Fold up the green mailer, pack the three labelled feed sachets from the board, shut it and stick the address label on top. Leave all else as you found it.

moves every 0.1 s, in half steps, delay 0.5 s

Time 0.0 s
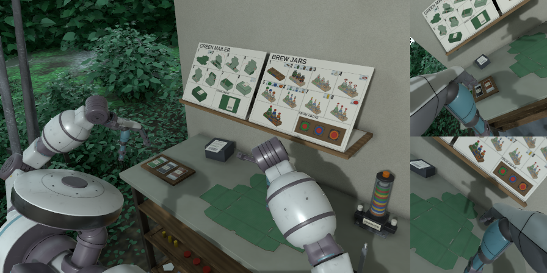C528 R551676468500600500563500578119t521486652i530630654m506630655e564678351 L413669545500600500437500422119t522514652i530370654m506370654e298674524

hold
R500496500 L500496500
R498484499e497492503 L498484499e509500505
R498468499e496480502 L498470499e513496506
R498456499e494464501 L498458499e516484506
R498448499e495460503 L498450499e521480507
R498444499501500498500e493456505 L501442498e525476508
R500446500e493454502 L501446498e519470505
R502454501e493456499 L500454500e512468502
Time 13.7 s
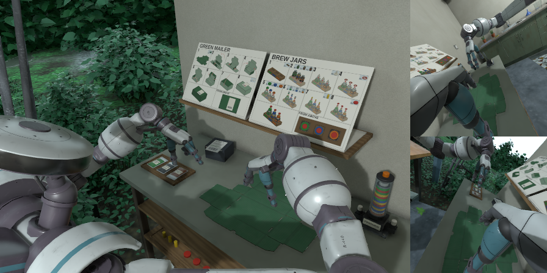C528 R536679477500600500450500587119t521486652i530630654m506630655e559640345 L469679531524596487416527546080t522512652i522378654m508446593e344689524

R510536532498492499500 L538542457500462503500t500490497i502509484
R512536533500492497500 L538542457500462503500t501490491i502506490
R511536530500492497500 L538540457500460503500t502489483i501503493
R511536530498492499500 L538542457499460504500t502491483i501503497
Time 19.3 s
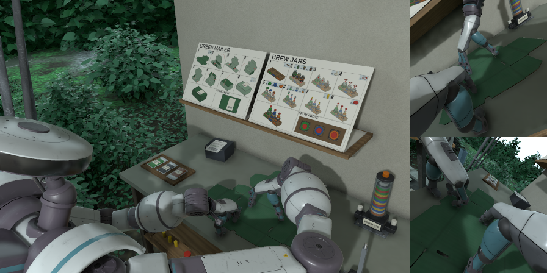C528 R546726506503600499427503568119t521486652i530630654m506630655e552662382 L507732490508599509433512427026t524474633i525410635m508446593e382724495

Rm500502500 Lt500498499
Rm501501501
Rm501500501
Rm502499501 Lt500497499
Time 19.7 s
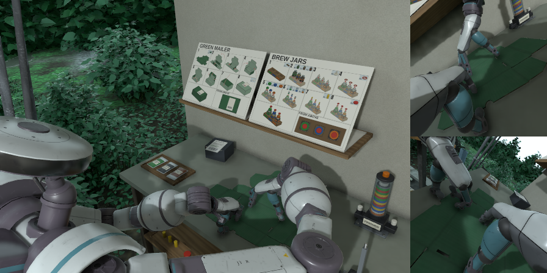C528 R547726506503600498427503568119t521486652i530630654m505631655e552662382 L510732492508599509433512427027t524475633i525410635m508446593e384723495

Rm502498501 L506506508
Rm502497501 L508506509
Rm503496501
hold
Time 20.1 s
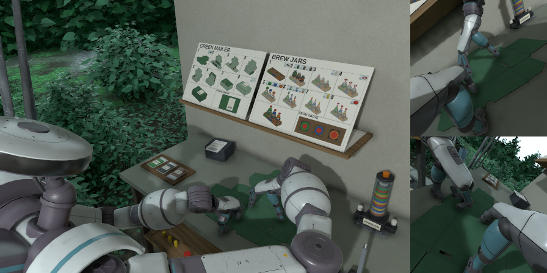C528 R547726506503600498427503568119t521486652i530630654m504634654e552661382 L510732493508599509433512427027t524475634i525410635m508446593e384723496

Rm503495502
Rm504494502 Lt501496498
L504506508
Rm504493502 L504504508
L506500508t500495498
Rm504492502 L506496508
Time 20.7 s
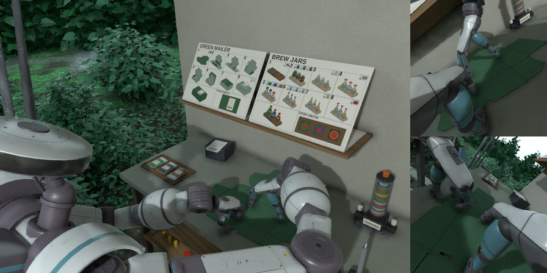C528 R546726507503600498428504569119t521486652i530630654m505634654e552661382 L511732493508599509433512427027t525475634i525410635m508446593e385723496

Rm504492502 L505492507
Rm504491503 L504490508t499495498
L504490508
Rm504490503 L505488509
Rm504490502 L505488509t499494498
Rm504490502 L505488509t498494498
L506490508
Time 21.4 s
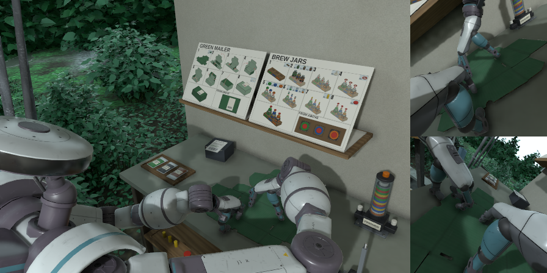C528 R547726507503600498428503569119t521486652i530630654m505633654e552661382 L511731494508599509433512427027t525475634i525410635m508446593e385722496

Rm503490502 L506490508
L506490508t498494497
L507490511
L506492505t501502501
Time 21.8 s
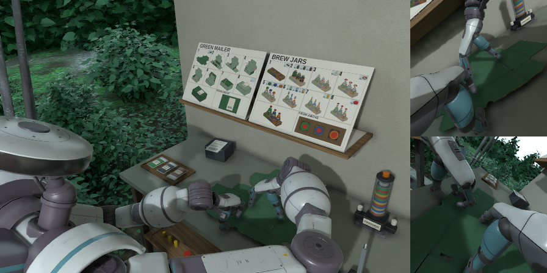C528 R546726507503600499428503569119t521486652i530630654m506632655e552661382 L511729494508599509433512427027t525475634i525410635m508446593e386722496

L505492504501500498500t501504502
L503490503
L505492504503500497500
L506490505503500497500t500501500
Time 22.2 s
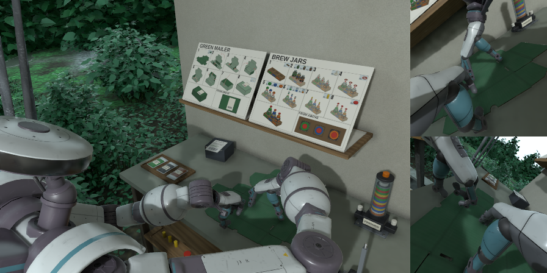C528 R546726507503600499428503569119t521486652i530630654m506631654e552661382 L512726495508599509433512427023t523471632i525410635m508446593e387721497

L506490505505500497500
Rm502491502 L506486508507500495500e500490510
L510484510509500492500
L513478513513500487500
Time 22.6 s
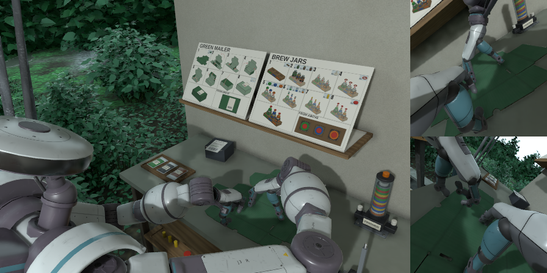C528 R546726507503600499427503569119t521486652i530630654m507631654e552661382 L512724496509599510433513427025t524473633i525410635m508446593e388720497

Rm501490502 L514478514514500486500
L517480517516500484500
L517484520516500484500
L517488520517500486500
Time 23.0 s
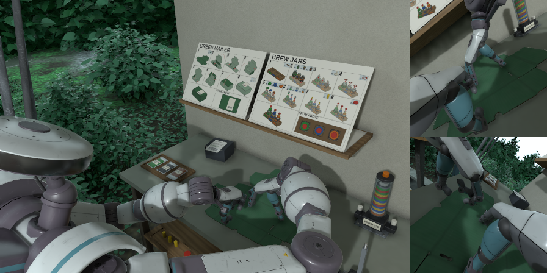C528 R546726507503600499427503569119t521486652i530630654m507631654e552661382 L514722497512598513433518428026t524473633i525410635m508446593e388719498

L519490521517500486500
L519494521516500484500e488500505
R504520493496498499500 L513500529513500487500
R504520493499498502500 L502508538509500492500
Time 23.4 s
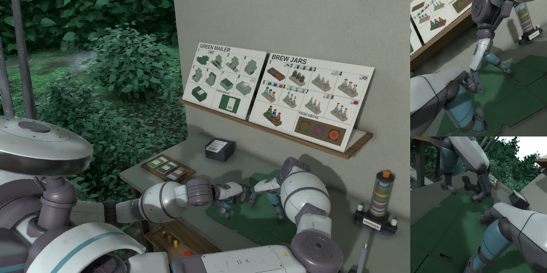C528 R546726507503600499427503569119t521486652i530630654m506630654e552661382 L517717500521595523436531430026t524473633i525410635m508446593e387718499

L489516548506500492500
R504516495 L482518550506500492500
L485514537
Rm501492501
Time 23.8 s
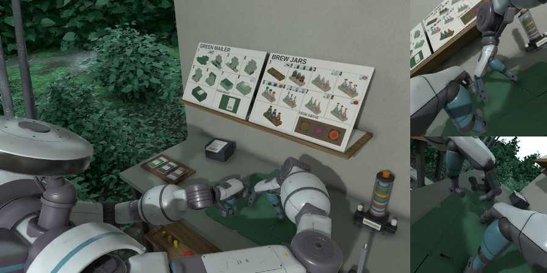C528 R546726507503600499427503568119t521486652i530630654m506630654e552662382 L521714505531588535440547435026t524474633i525410635m508446593e384718500

hold
hold
hold
Rm501492502
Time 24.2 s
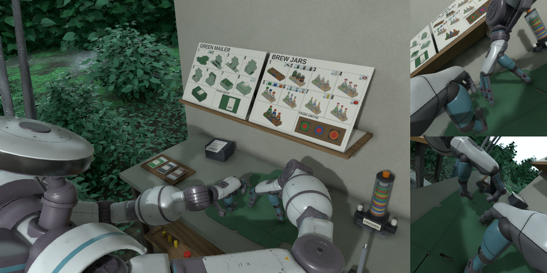C528 R546727507500600501427499568119t521486652i530630654m506630655e552663381 L519716514535585539442552437026t524474633i525410635m508446593e378719502

L500502500
hold
hold
hold
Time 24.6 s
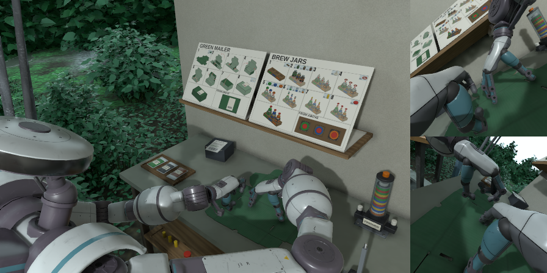C528 R546727507501600501427500568119t521486652i530630654m506630654e552663381 L518716515536585539443553438026t524474633i525410635m508446593e376719502

R501514496489498494500 L489490473491500508500e509492505
R500514497486500491500m501493502 L475480446483500517500e519488505
L469484430478500521500e527494499
R501518496491498492500 L471504432477500522500e526504490
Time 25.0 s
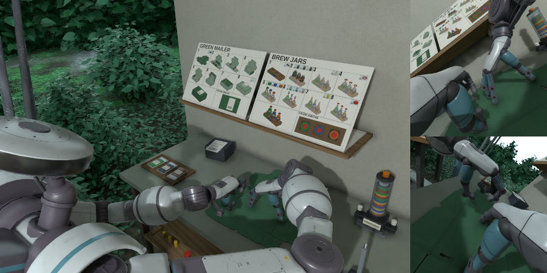C528 R546727507501600501427500568119t521486652i530630654m506630654e552663381 L518716515536585539443553438026t524474633i525410635m508446593e376719502

L474524434477500522500e526510485
L477536440478500523500
L485554452477500525500
L495562465477500522500
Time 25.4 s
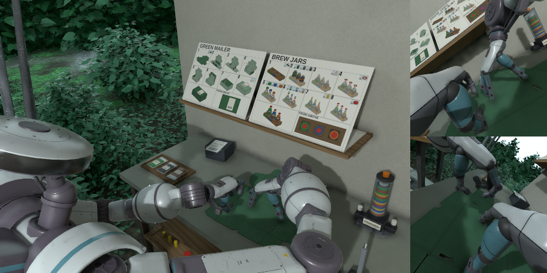C528 R546726507503600498427503568119t521486652i530630654m506630654e552662382 L515714508530590533439544434026t524474633i525410635m508446593e378718502

L500560484486500514500
L501546496e494508492
L502534501499500502500
R503518497491500495500 L502524501
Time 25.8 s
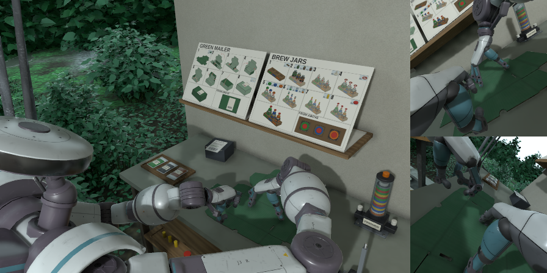C528 R546726507503600499427503568119t521486652i530630654m506630654e552662383 L508719494516597518434524429026t524474633i525410635m508446593e382720500

Rm501494502 L503514500
hold
hold
R507520504493496496500 L508506506t501501501
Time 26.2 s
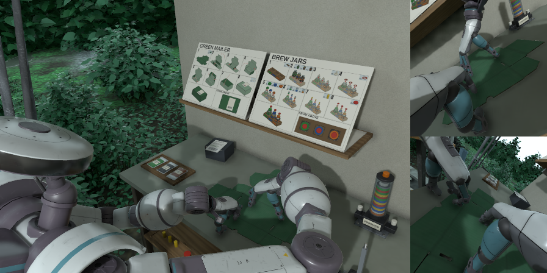C528 R546726507503600499427503568119t521486652i530630654m506630654e552662382 L508730491508599510433513427026t524474633i525410635m508446593e384723496

R510520510493494496500 L512504510500498500500
R510520510 L516504516
L516506516500498500500t501501501
L516506516500498500500
Rm497497501 L515506513501496498500
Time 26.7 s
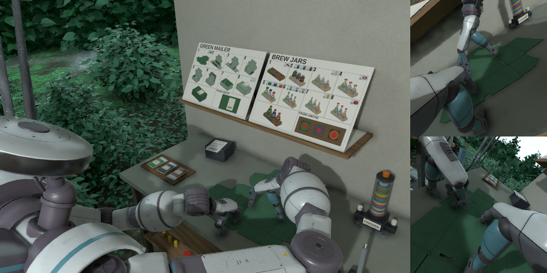C528 R546726507503600498427504568119t521486652i530630654m506630655e552661383 L508732491508599509433512427025t523473632i525410635m508446593e383723495

Rm496497501 L511506512501498498500
Rm496498501
hold
Rm497499501 Lt500499500
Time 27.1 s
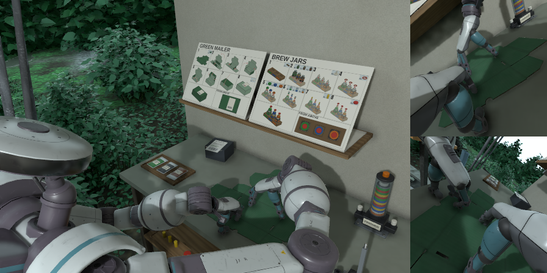C528 R547726508503600499425503566119t521486652i530630654m509628655e551662385 L510732493508599509434512426026t524474633i525410635m508446593e385723495

hold
Rm497500501 L506504505
L505502507t500498500
Rm497500501 L505500507
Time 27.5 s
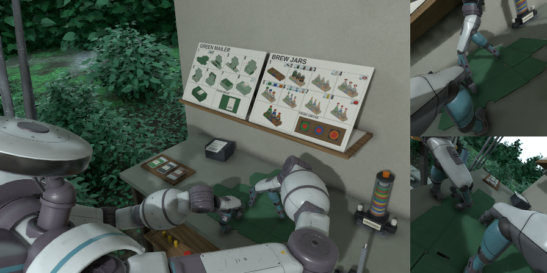C528 R547726508503600498425503566119t521486652i530630654m506628654e551662386 L511732494508599509434512425027t525475634i525410635m508446593e386723495

L503498505
Rm498500501 L505496504
Rm498501501 L505494504t499497499
L505494504
L502494504
L502494504t500497498
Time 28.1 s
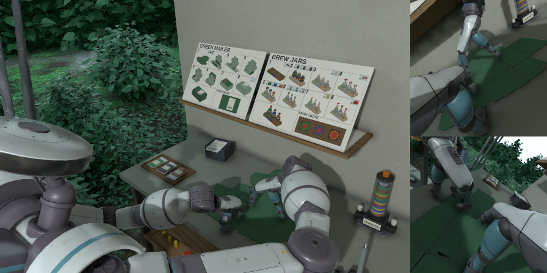C528 R547726508503600499425503566119t521486652i530630654m506629654e551662386 L512732494508599509434512425027t525475634i525410635m508446593e386722495

Rm498501501 L503494505
L505496504t500500499
L503498503t500501500
Rm499502501 L503498503t500502501
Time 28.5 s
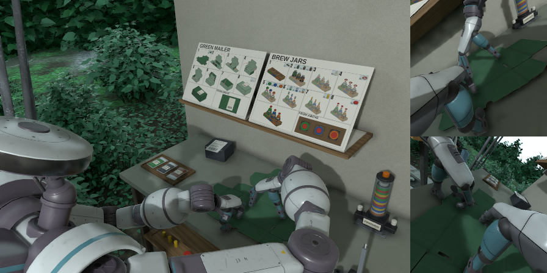C528 R548726508503600499425503566119t521486652i530630654m505629654e551662385 L512730494508599510435512425027t524475634i525410635m508446593e386722495

L503498503
L503498503e502492507
L503498503
L502496504
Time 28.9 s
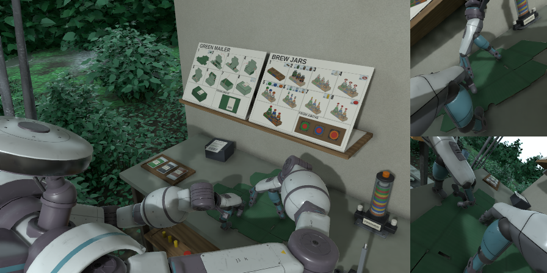C528 R548726508503600499425503566119t521486652i530630654m505630654e551662385 L512729495508599510435513425025t524473632i525410635m508446593e387722496

L502498504
L502498504
L502498504
L503496503
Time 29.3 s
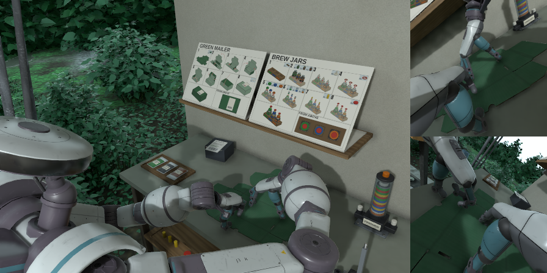C528 R548726508503600499425503566119t521486652i530630654m506630654e551662385 L513728495508599510435513425026t524474633i525410635m508446593e388720497

L503496503
L503498503
Rm499502502 L503498505
L503498505
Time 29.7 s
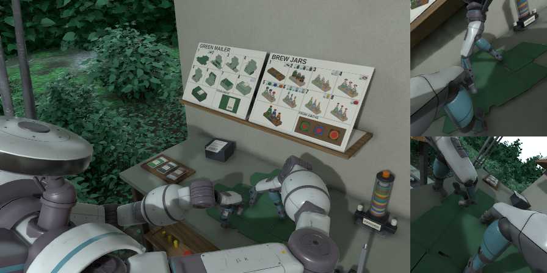C528 R548726508503600499425503566119t521486652i530630654m506630654e551662385 L513727495508599510435513425026t524474633i525410635m508446593e388720497

L503498505
L503498503
Rm499503500 L503498503
L503496503501500498500
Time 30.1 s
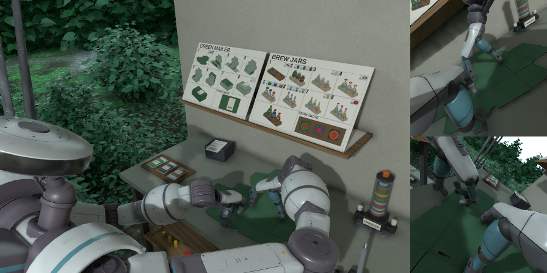C528 R548726508503600499425503566119t521486652i530630654m506630655e551662385 L513726495508599510435513425026t524474633i525410635m508446593e389720497

L503496505
Rm499503500 L503498505501500498500
L503498505501500498500
hold
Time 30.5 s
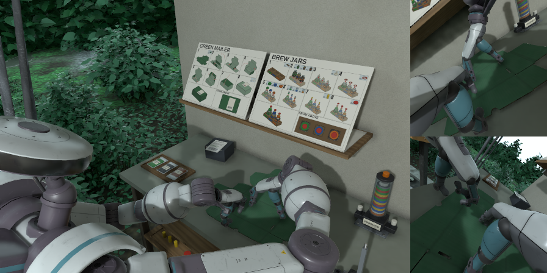C528 R548726508503600499425503566119t521486652i530630654m506630655e551662385 L513725496508599510435513425026t524474633i525410635m508446593e389719497

L503498505501500498500
L505494507504500498500
L506488508505500497500
L510484510509500492500
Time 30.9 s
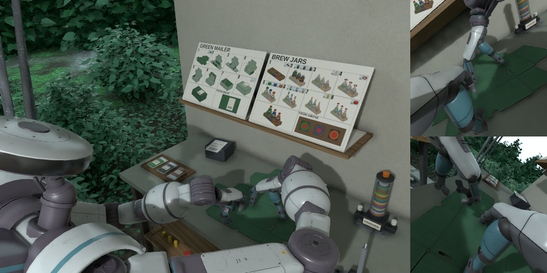C528 R548726508503600499425503566119t521486652i530630654m506630655e551662385 L514724496509599511435514426026t524474633i525410635m508446593e389719498

L513480516513500487500
L514480517514500486500
L516480518516500484500
L517484520517500486500e491496508
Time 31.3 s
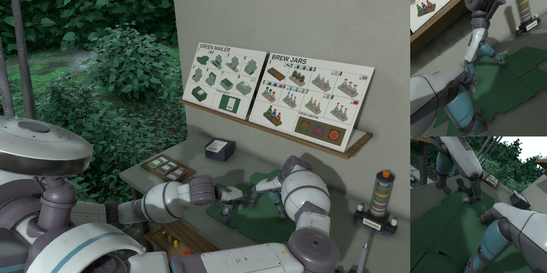C528 R548726508503600499425503566119t521486652i530630654m506630655e551662385 L514722497511599513435517426026t524474633i525410635m508446593e389719498

L519488521517500486500e490496510
L518492522517500486500
L516494524514500486500
R501520498494500498500 L511502530512500489500
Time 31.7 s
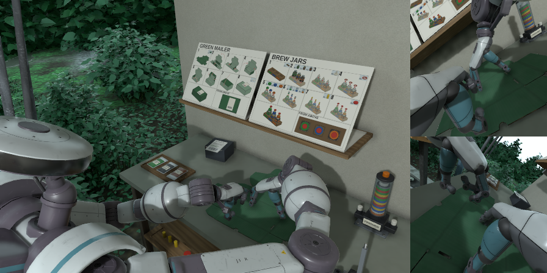C528 R548726508503600499425503566119t521486652i530630654m506630655e551662385 L517717500519596522437529428026t524474633i525410635m508446593e388718499

R503520500497500500500m498502500 L502508538509500492500
R503520500497500500500 L489516548506500492500
Rm499502500 L479518553506500492500e450498516
L485516537
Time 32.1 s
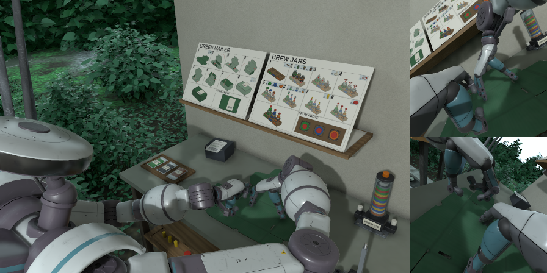C528 R548726508503600499425503566119t521486652i530630654m506630655e551662385 L521714504528590533441544432026t524474633i525410635m508446593e387718500

L494508516
hold
Rm499502501 L502502501
L498500496499500502500
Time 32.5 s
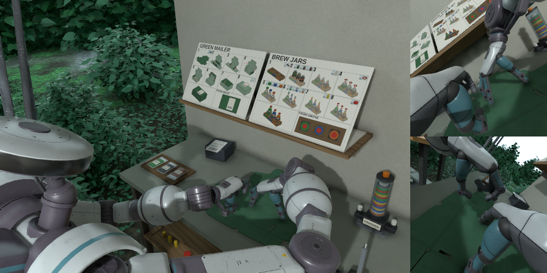C528 R548727508500600501425500566119t521486652i530630654m506631654e551663384 L520715513533586539444551435026t524474633i525410635m508446593e382718501

R499514502491500492500 L484486466488500511500
R499514502488500490500m499500501e499480517 L472476430478500521500e533494498
L466494412471500525500e537498489
R500518500 L468528416469500529500e532510480
